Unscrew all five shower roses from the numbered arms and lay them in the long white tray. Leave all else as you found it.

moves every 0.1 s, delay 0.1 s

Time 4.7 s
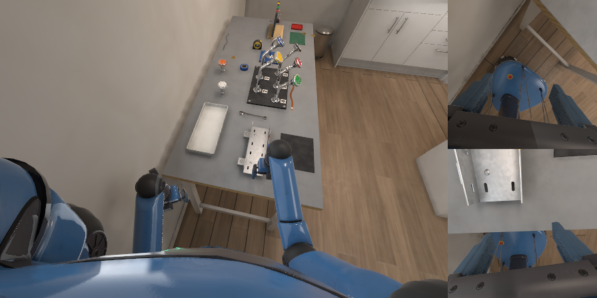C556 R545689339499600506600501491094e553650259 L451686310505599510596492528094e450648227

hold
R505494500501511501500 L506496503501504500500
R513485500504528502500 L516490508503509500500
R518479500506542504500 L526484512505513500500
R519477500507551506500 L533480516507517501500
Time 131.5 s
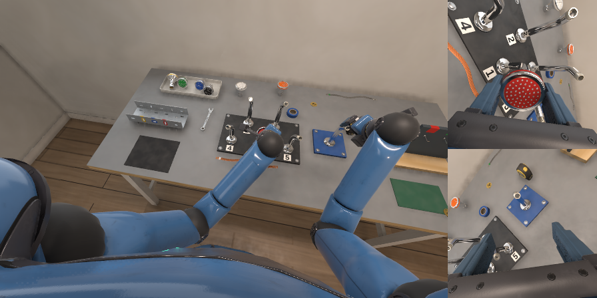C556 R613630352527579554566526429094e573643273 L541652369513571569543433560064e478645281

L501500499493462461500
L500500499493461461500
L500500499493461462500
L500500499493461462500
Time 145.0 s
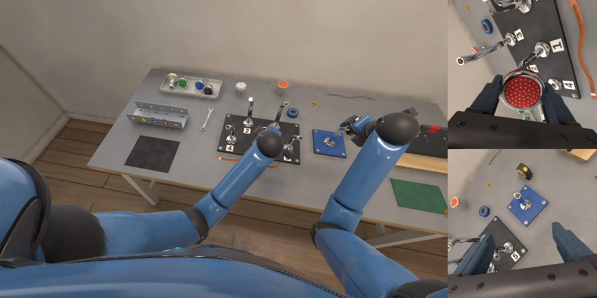C556 R613630352527580554566526429094e574643272 L540651368514571570440562449064e478645280

L501498496492459459500
L502497496492459459500
L502497496492459459500
L502496495493462462500
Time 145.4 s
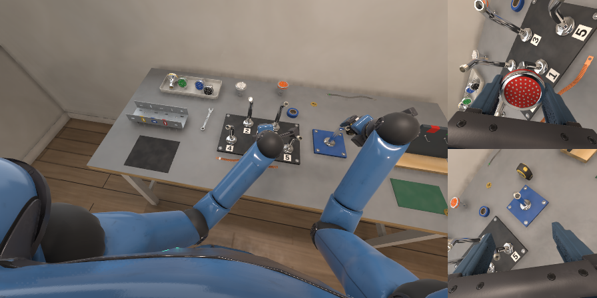C556 R613630352527580554566526429094e573643272 L540651368513571569524566428064e478645280

L501496496496477476500
hold
L501496496500499499500
hold
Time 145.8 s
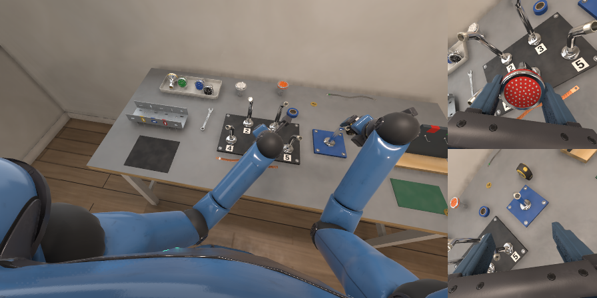C556 R613630352527580554566526429094e573643272 L540651367513571569560550437064e477645280

hold
L501496496500501500512
hold
hold
hold
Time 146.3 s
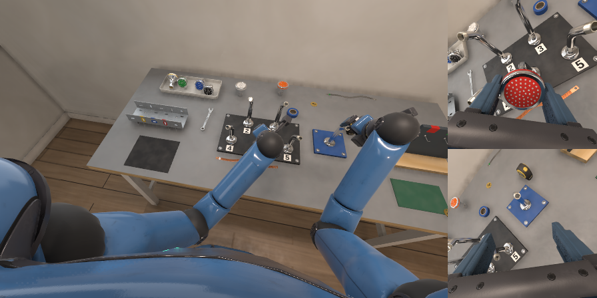C556 R613630352527580554566526429094e573643272 L540651367514571569560549437072e478645280

L500499499501503503500
L500500501504517517500
L500501501506533532500
L500501500507540539500
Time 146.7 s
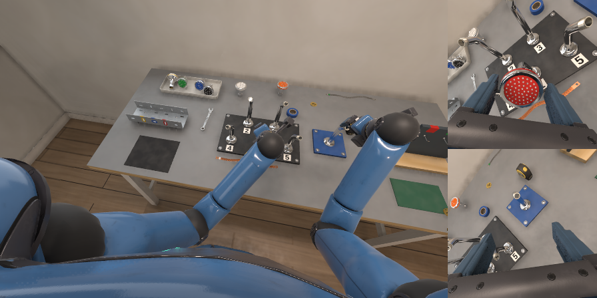C556 R613630352527579554566526429094e573643273 L540651367514571570538561431076e478645280

L500500500508541541500
L500500500508541541500
L500500500508542540500
L500500500508542540500
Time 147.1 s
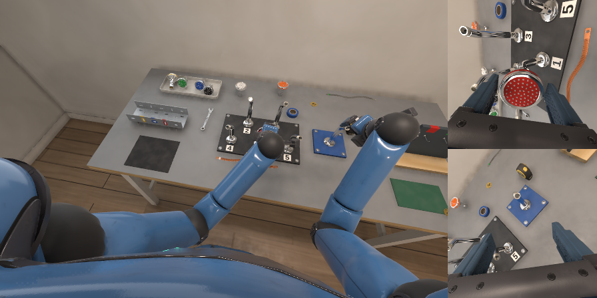C556 R613630352527579554566526429094e573643273 L540651367513571570463569437076e478645280

L500500500508541541500
L500500500508541541500
L500500500508541541500
L500500501508541541500
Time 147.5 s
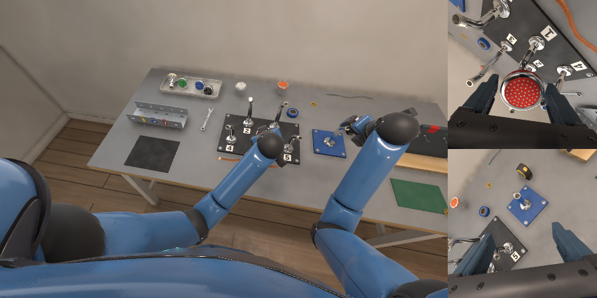C556 R613630352527579554566526429094e573643273 L541651367514571570405530489076e478645280

L500500501507541540500
L500500500507541540500
L500500500508541541500
L500500500508541541500
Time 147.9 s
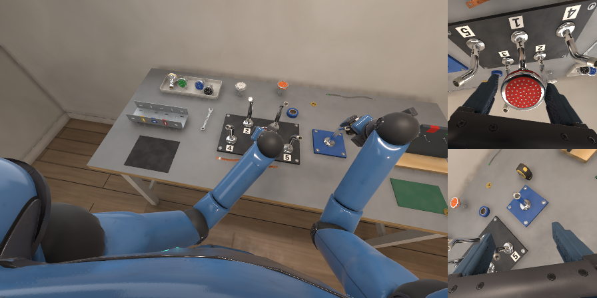C556 R613630352527579554566526429094e573643273 L541651368514571569418469548076e478645281

L500500500508541540500
L500500500508541540500
L500500500508541541500
L500500500508542541500
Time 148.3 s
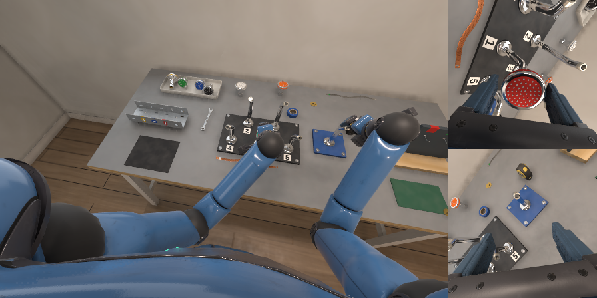C556 R613630352527579554566526429094e573643273 L541651368514571569491431572076e478645281

L500500500508542540500
L500500501508541540500
L500500501508538538478
L500500500505524524500
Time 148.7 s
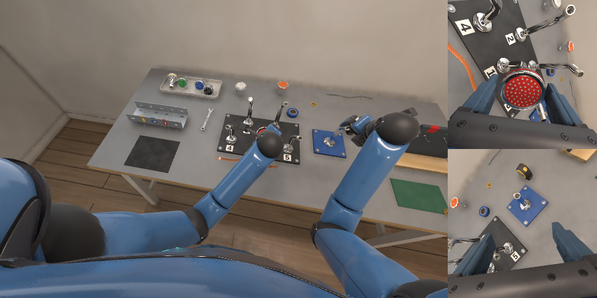C556 R613630352527579554566526429094e573643273 L541651368514571569578449536076e478645281

hold
hold
L500499500
hold
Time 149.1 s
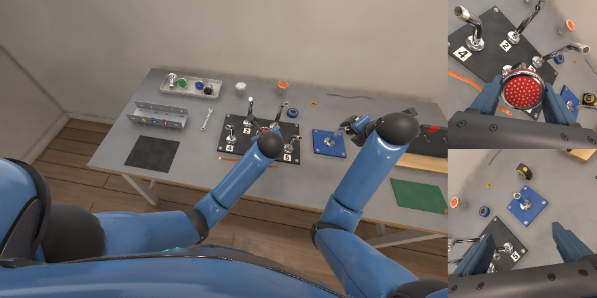C556 R613630352527579554566526429094e573643273 L541652368514571569589460523064e478645281

L500499500499497497500
L500499500497483482500
L500499500494467467500
L500499500492460461500
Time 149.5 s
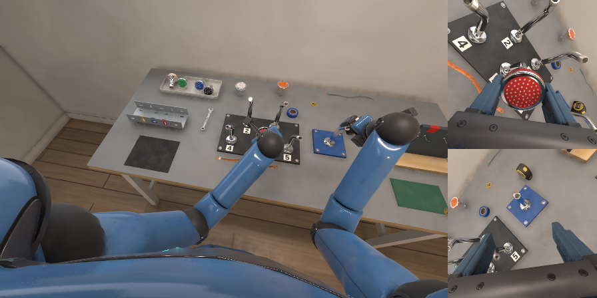C556 R613630352527579554566526429094e573643273 L541652368514571569574446540064e478645281

L500499500492459460500
L500499499492459459500
L499500499492459459500
L499500499492458459500
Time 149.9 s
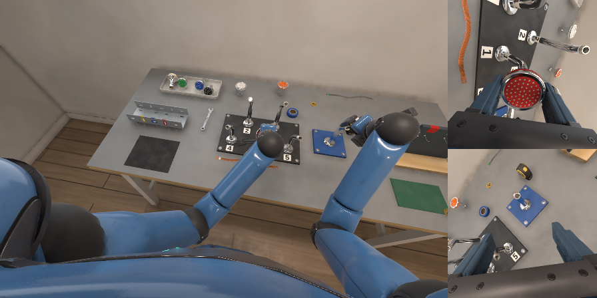C556 R613630352527580554566526429094e573643272 L541651368514571569496431572064e478645281

L499500499492458460500
L499500499492459460500
L500501498492459460500
L500501498492458460500
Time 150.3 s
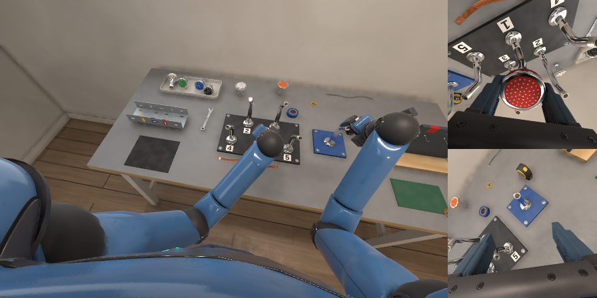C556 R613630352527579554566526429094e573643272 L541651368514571569421466551064e478645281

L500501498492458460500
L500501498492459460500
L500501498492459460500
L501500497492458460500
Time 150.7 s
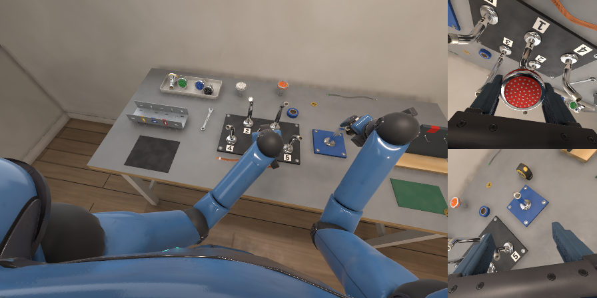C556 R613630352527579554566526429094e574643272 L541651368514571569404527492064e478645281

L501500497492458460500
L501499496492459459500
L501499496492459459500
L501498496492459459500
